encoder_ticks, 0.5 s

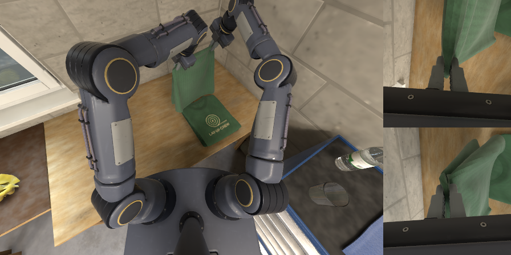R joints -1 59 26 27 -28 75 -120, 739 -137 1159, 37 31 -88, -68 -55 -48, 7. L joints -37 46 -7 64 -41 74 -10, 598 39 1161, 38 30 -87, -68 -55 -48, 8. Torso joints 588. Base. Head -2 61. Camera 40 -4 1583, 48 -2 -88, -4 -100 0
2038,2719,2343,2359,1735,2898,683,7,1630,2573,1965,2779,1582,2885,1931,8,588,0,0,2048,2020,2741

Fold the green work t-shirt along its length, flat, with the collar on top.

2055,2716,2331,2383,1734,2815,747,5,1660,2612,1967,2729,1549,2827,1853,6,588,0,0,2048,2019,2741
